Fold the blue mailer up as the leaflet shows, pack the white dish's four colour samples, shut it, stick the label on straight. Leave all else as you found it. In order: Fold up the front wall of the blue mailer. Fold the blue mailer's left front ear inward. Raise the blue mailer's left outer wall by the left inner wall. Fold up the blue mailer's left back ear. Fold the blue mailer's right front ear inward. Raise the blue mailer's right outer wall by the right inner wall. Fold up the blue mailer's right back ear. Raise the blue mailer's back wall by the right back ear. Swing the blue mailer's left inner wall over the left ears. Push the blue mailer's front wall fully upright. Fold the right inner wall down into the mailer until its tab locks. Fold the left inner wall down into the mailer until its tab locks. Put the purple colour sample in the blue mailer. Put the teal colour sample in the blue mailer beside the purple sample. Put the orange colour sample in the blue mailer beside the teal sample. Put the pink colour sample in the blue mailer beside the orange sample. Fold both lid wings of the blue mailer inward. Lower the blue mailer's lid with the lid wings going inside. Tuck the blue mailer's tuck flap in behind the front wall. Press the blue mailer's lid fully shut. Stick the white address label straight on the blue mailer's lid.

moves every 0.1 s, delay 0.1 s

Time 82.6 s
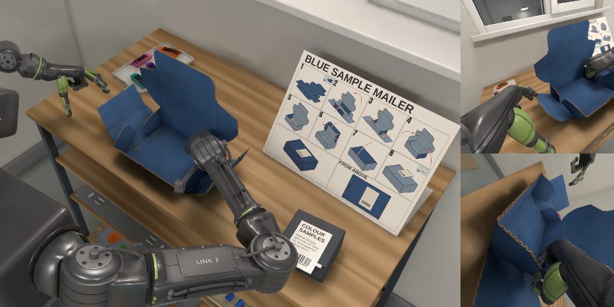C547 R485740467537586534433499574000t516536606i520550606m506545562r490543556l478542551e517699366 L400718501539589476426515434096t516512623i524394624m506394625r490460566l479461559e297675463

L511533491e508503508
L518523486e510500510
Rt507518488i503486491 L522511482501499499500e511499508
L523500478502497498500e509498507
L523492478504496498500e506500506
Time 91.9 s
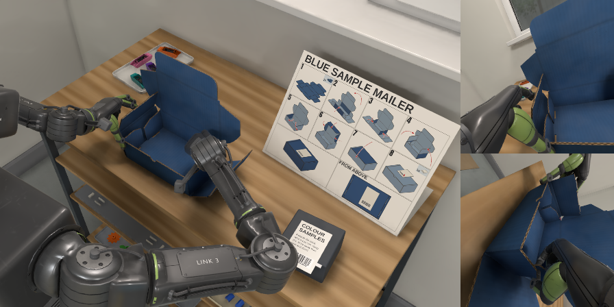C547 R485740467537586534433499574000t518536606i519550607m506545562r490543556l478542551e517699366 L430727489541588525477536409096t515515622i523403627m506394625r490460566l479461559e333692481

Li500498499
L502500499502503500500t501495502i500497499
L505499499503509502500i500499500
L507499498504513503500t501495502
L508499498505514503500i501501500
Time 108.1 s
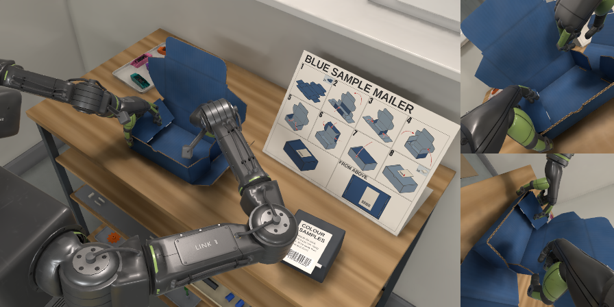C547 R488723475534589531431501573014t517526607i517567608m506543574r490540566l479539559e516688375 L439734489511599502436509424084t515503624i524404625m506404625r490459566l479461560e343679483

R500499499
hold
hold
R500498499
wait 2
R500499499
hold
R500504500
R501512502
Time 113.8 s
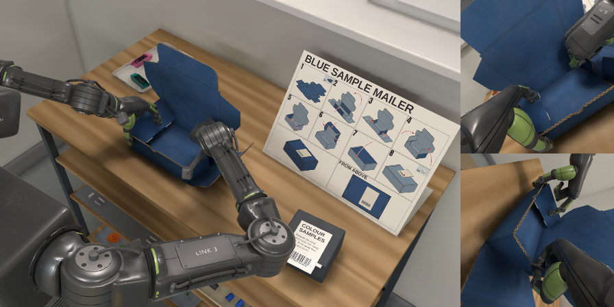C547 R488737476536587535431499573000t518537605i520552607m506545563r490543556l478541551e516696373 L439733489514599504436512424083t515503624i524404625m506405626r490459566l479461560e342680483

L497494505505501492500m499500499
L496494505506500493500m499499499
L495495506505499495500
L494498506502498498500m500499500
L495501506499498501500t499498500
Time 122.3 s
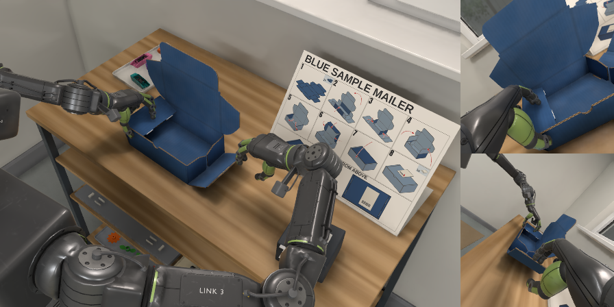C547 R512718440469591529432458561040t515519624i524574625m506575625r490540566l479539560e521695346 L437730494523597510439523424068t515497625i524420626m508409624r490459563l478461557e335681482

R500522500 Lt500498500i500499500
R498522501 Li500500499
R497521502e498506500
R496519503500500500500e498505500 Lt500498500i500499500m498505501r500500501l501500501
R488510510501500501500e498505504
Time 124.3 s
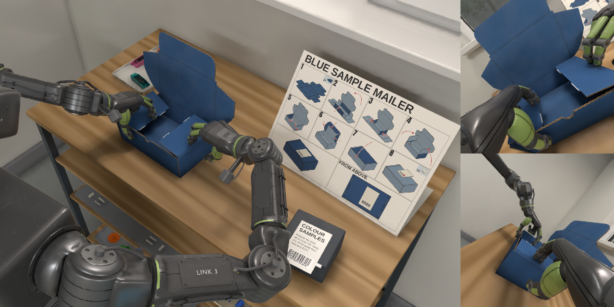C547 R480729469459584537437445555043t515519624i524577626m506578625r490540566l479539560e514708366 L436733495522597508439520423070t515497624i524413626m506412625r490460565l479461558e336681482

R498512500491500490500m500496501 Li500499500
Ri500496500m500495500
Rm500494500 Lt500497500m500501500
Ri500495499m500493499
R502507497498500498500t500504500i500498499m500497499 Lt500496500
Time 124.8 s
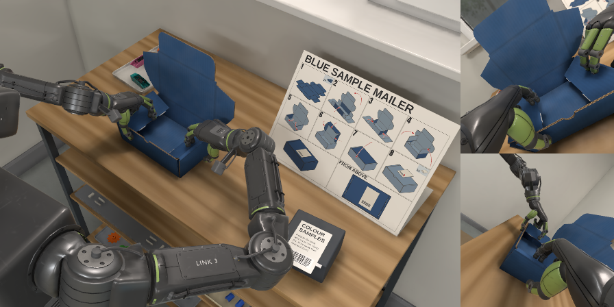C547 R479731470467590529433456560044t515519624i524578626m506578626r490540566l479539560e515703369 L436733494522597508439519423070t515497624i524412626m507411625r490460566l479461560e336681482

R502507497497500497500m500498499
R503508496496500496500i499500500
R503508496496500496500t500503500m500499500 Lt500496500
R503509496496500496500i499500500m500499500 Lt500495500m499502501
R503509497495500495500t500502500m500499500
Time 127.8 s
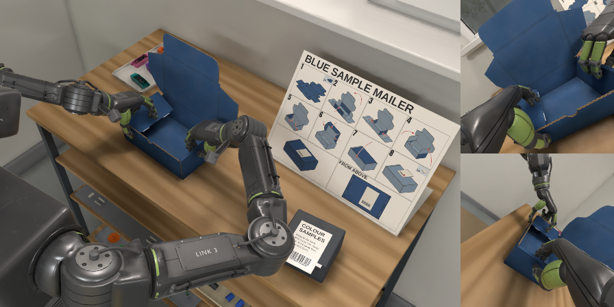C547 R480733469482597516427475564008t518550617i524573625m506573625r490543556l478541551e515697374 L437732494522597508438520424067t515495624i524412626m505413625r490460566l479461560e336681482

R503504496499501498500 L498502500
R504506495498501498500 L498503500499499501500
R504506495i497479494m499481492
hold
hold
L498499500503497498500m498500501
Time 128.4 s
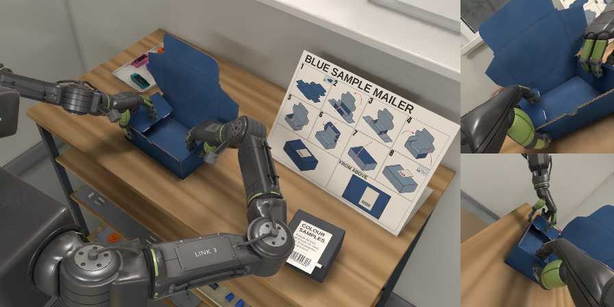C547 R480733468483597516428476565008t517551617i523574625m506574625r490543556l478541551e515696373 L436733494522597508439520424068t515495624i524412626m507411625r490460566l479461560e336681482

L497497501506495496500
L497496501506493496500
L497495502505491496500
L497496502503491498500m499501500
L496499502500491500500
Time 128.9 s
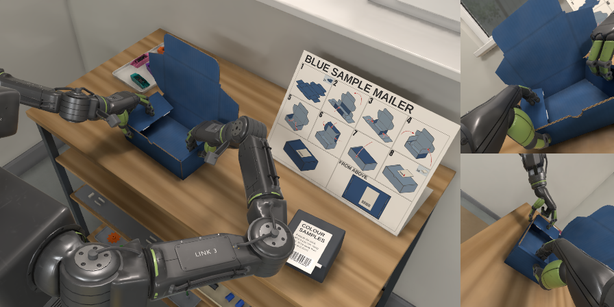C547 R480733468483597516428476565008t517551617i523574625m506574624r490543556l478541551e516696373 L435731495527595518448530420069t515495624i524412626m506411626r490460566l479461560e335683482

L497502503496492503500
L498504504493494504500m499502500
L498505504494496504500
hold
R503506497498500498500 Lt501499500m497502501
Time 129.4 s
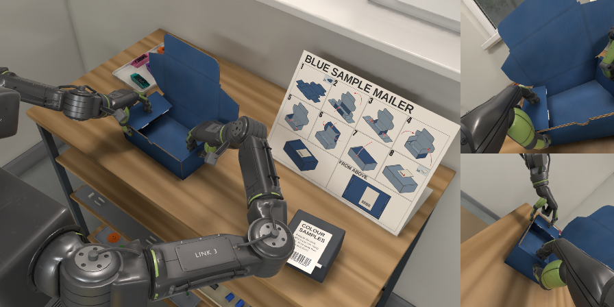C547 R480733468482597516428476565008t517551617i523574625m506574624r490543556l478541551e515696373 L434730496523596516456525414069t514496624i524412626m508411625r490460566l479461560e338683483

Lm496502501
R503506497499500498500t503517490i499480495m499482494 Lt501498500
R502507497500501495500t502510494i499484496m499486495l500501499
R501508497502502490500t501504499i500488498m499489497 Lt501498501m495502502
R501509497503502488500t500501500i499490498m500491497
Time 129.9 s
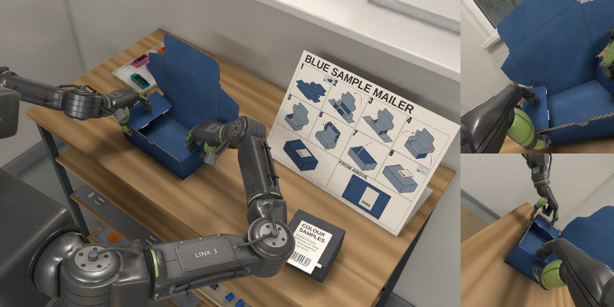C547 R480733468485597517427477565008t517551617i523574625m506574625r490543556l478542551e516696373 L434730496522596516456525414069t515496624i524412626m508411625r490460566l479461560e338683483

R501511497503502488500t500498501i500492499m500493498
R501512497502502488500t500498501i500494499m500494499 Lt501498500m495503501
R501512497502502487500m500496500
R501512497503503488500t501499501i499495500m500497500 Lm495504501
R501511497503503488500
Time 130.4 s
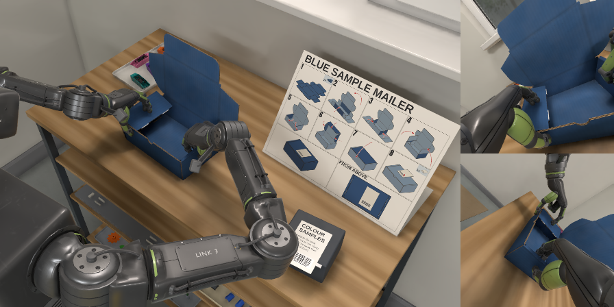C547 R479735468505597525426487566013t516547619i524575625m506575624r490543556l478542550e517693371 L434730496522596517455525414069t515495625i524412626m506411625r490460566l479461560e338683483

R502510498503502488500t501500500i499495499
R502509498502502489500m500496500e501494500 Lt500497500
R503508498501502492500 Lm498504501
Ri500494500m500497500
Lm499505501
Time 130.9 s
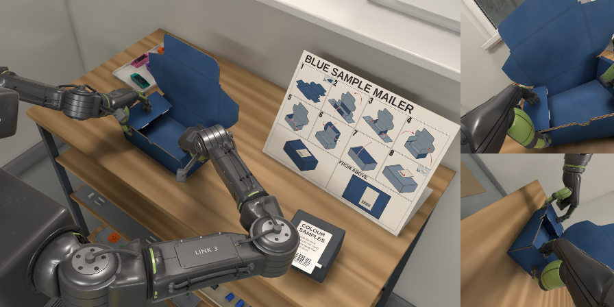C547 R479736468523592531427495568017t517545620i523577625m506576625r490543556l478542550e518691370 L434730497522596517456525414069t516495625i524412626m505411625r490460566l479461560e338683483

Rt500500499
hold
R503508498t500499500 Lm499505501
R503510499 Lt499497500
R503511499
R503511499t500501500
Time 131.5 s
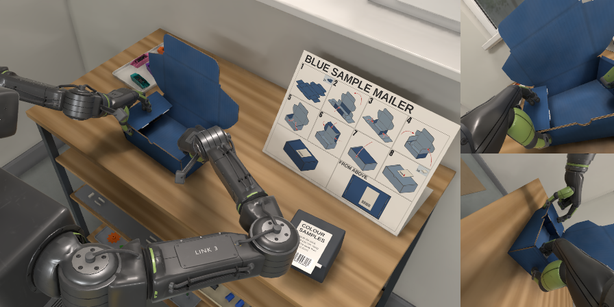C547 R479738468523592531427495568018t517544620i523578626m505576625r490543556l478542550e517691370 L434730497522596517456525414069t516495625i524412626m506411625r490460566l479461560e338683483

Lt499496500m499506501
hold
L498508501
Rm500497500
Rt501507497i500492499m500495499l501499501
R502504498t503519490i499485497m500488497r500499502l501499502
R501501498t505531480i498477495m500481494r500499501
R501500499i498476495m500480494l500500501 Lm498507501
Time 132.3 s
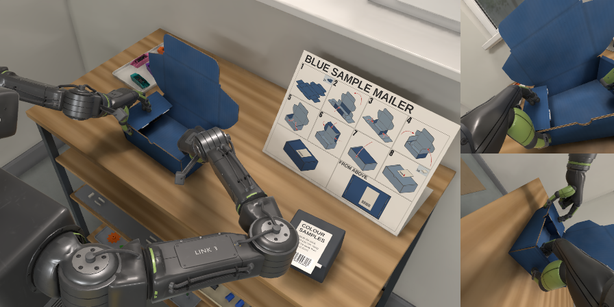C547 R479738469523592531427496568017t517544620i523577625m505576625r490542557l479541552e517692371 L434730497522596517456525414068t515495624i524412626m507411625r490460566l479461560e338683483

Rt505530480r500501499l500500499 Lt499497500
Rt505530479
Rt505531479i498479495m500483494
Rt505531478i498480495 Lt499496500
hold
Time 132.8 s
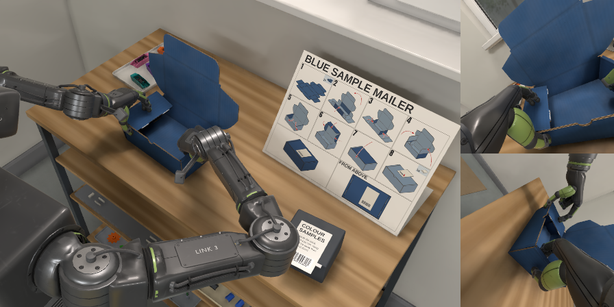C547 R479738469524592531427496568013t517545620i523574625m506573625r490543556l478541551e517691371 L434730497522596517456525414069t515495624i524412626m506412625r490460566l479461560e338683483

hold
R501503499495500503500
R502505500491500506500
R502507500490500508500 Lt499496500
R503509500489501509500
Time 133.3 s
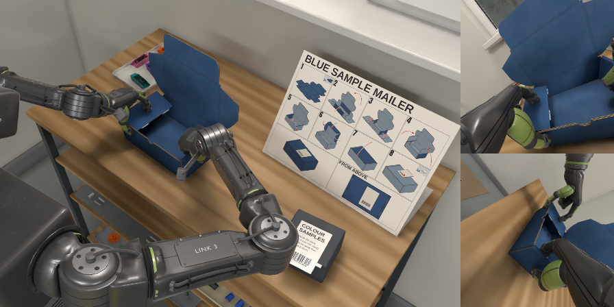C547 R479738469519595525427496568013t517545620i523573625m506572624r490544556l478541551e517691373 L434730497522596517456525414068t515495624i524412626m506411625r490460566l479461560e338683483

R503511501486501511500t505533476i499482495m500485495 Lt500496500
R504512501483500513500
R504514501481500514500t503528483i499480494m500483493 Lm498508500
R504516501481501514500 Lt500498500
R504517501482501513500
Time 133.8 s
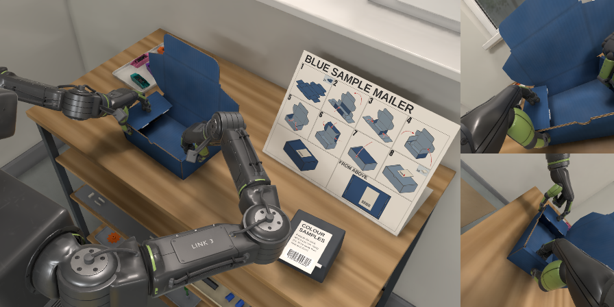C547 R478737469503600509426496567012t517542621i523570625m506569624r490544555l478541551e514692379 L434730497522596517456525414067t514493624i524412626m506410626r490460566l479461560e338683483

R505518500483501511500t504532481i498485495
R505519500484501510500 Lt501499500m498509500
R505520500484502511500t505534479m499490495
R505521500484502511500t506535479m499491496 Lt501500500
R505522499484502512500r499500503 Lm498509499
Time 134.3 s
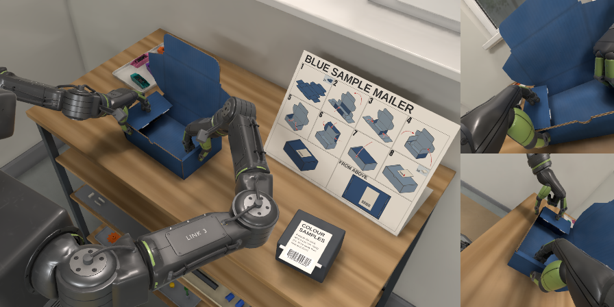C547 R477736470488599491426497567011t514537623i523563623m506564622r491543553l478541551e509692388 L433730497522596517456525414067t515493624i524412626m506411625r490460566l479461560e338683483

R505523499483502512500 Lt500501500
R505523499483502512500i499492497
R505524498487503510500m500494498 Lt500502500m498509500
hold
Rt508540478
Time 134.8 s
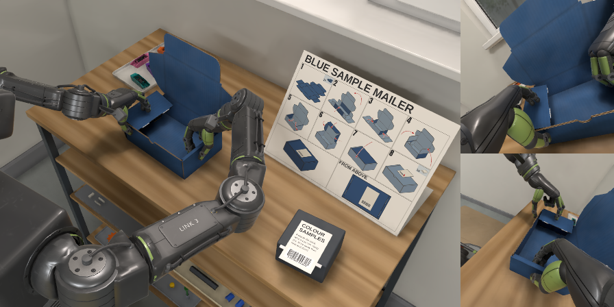C547 R477735471478595477425498566011t513533624i522559622m506560620r491543552l478541551e503692395 L433730497522596517456525414068t515494624i524412626m506411625r490460566l479461560e338683483

hold
hold
R505523495497504501500
R504521495503504496500e513506482 Lm499510501
R502518494507504494500e516505478
R501515494508503494500e515503476
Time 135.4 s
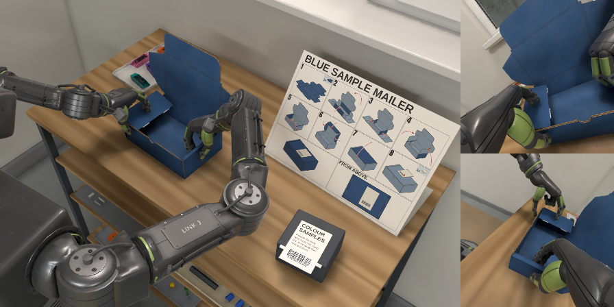C547 R477735471485598485425499567011t515535623i522561622m506562621r490543553l478541551e508691390 L434730497522596517457526414068t515495624i524412626m506413625r490460566l479461560e338683483

R499512494510502492500 Lm499508501
R498510495511502491500
R497507496512502490500t506535480 Lm499507501
R497505497512501489500 Lm499506501
R497504498512500488500
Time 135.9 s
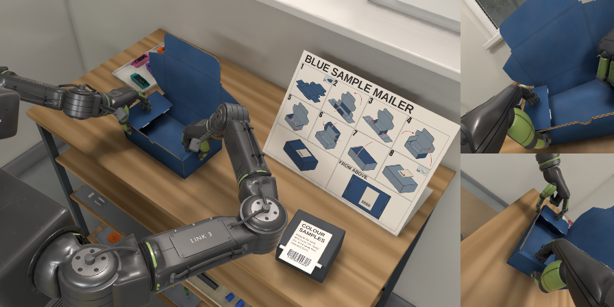C547 R478736470500600505427497569011t514539622i522564623m506565622r490543556l478541551e513690381 L434730497522596518457526414067t515495624i524412626m506413625r490460566l479461560e338683483

R496502498513500487500i499487496m499489495
R496500498513500488500 Lm500505501
R496499499512500489500
R496499500508500493500t506537479i498482495m500484494 Lm500504501
R497499500504500497500
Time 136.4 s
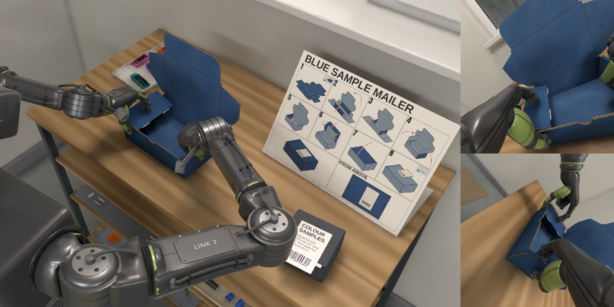C547 R478736470521594526427497569011t515539622i523565623m506565622r490543556l478541551e517689374 L434730497522596518457526413067t515495624i524412626m506414625r490460566l479461560e338683483

Lm500503501
R498499501 Lt500499500
hold
Lm499503501
Lm499502501
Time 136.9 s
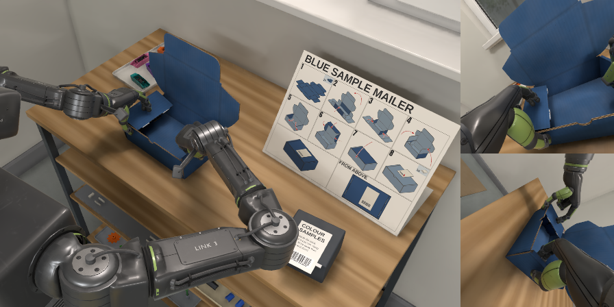C547 R478736470524593529427497569006t515541622i522562623m507562623r490543556l478541551e517689373 L434730497522596517457525413068t515495624i524412626m507413625r490460566l479461560e338683483

R497499501500500500500t506536478i498484494m498486493
R498500501497500503500
R500503501493499506500e498497506 Lt500499501
R501505501491499508500 Lm499502501
R501507501491500508500
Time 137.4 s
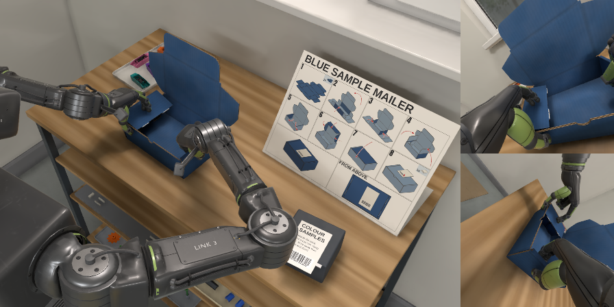C547 R478736469519595525427497568003t514543622i521561623m505562622r490543556l478541551e517689374 L434730497522596517457525413068t515495624i524412626m506412625r490460566l479461560e338683483

R502508502488500509500
R502509502485500511500 Lt500500499
R501510503484500513500t507535479
R501511503485500512500
R500511503486500511500t507536478m501486496
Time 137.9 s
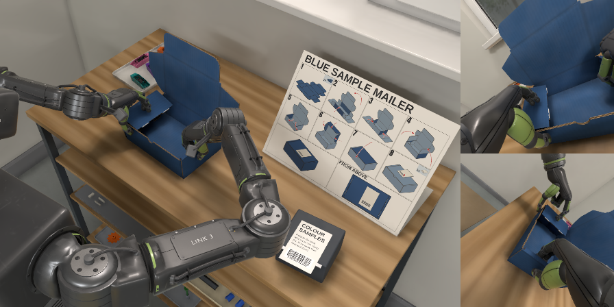C547 R478736470498600503427496568003t514543622i521561624m505561621r490543555l478541551e513690382 L434730497522596517457525413068t515494624i524412626m506411625r490460566l479461560e338683483

R500512503487500509500 Lm499504501
R500513503487500509500
R500514503486500509500
R500514503486501510500t508539476i500487494m499489494 Lm499505501
R500515503486501510500
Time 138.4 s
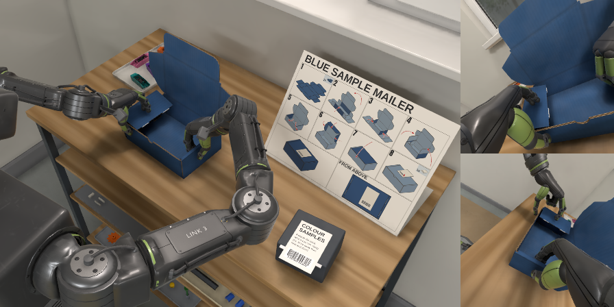C547 R477735470487598488426498567003t513540623i521558623m506559623r490543554l478541551e509691389 L433730497522596517457525413069t515495624i524412626m506410626r490460566l479461560e338683483

R501516502486502511500t509541475
R501517502486502511500 Lm499508500
R501518500489502509500
R502518498492502506500i498490496
Lm499509500
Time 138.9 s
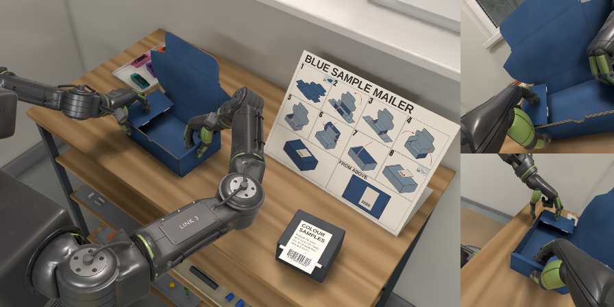C547 R476734472476594475425498566004t515537624i523556622m506556621r490543554l478541551e503691397 L433730497522596517457525413069t515495624i524412626m507409626r490460566l479461560e338683483

hold
hold
R502517497500504500500 Lm499510499
R502515496506504495500e515504482
R501512495509503493500e517501479 Lm498510499
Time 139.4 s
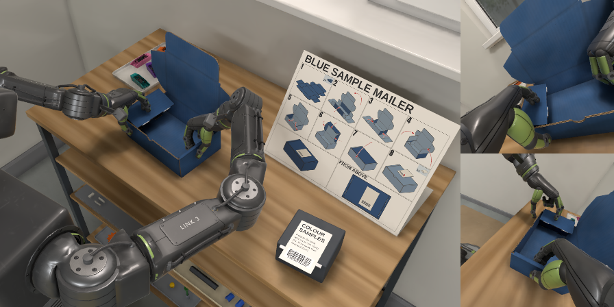C547 R476735472480596480425499567003t516538624i522556622m506556621r490543554l478541551e504691395 L433730497522596517457525413068t515495624i524412626m507410625r490460566l479461560e338683483

R499510495510503492500e516500478
R499508496512502490500 Lm499509500
R498506497513501489500
R497505497513501489500t505538476i498485494
R497504498513501489500
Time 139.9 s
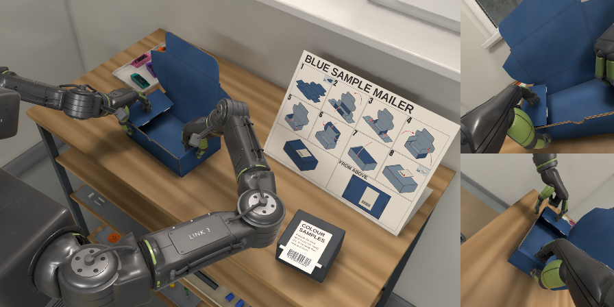C547 R477735471499600501427498568003t517542623i523560623m506560622r490543556l478541551e512689384 L434730497522596517457525413067t515495624i524412626m506413624r490460566l479461560e338683483

R497503498513501488500t505537477m499486493 Lm499507501
R497501498514500488500 Lm499505502
R497500498514500488500
R497499499513500489500e505495490 Lm499504502
R497499500509500493500 L498507499497500501500m500503501
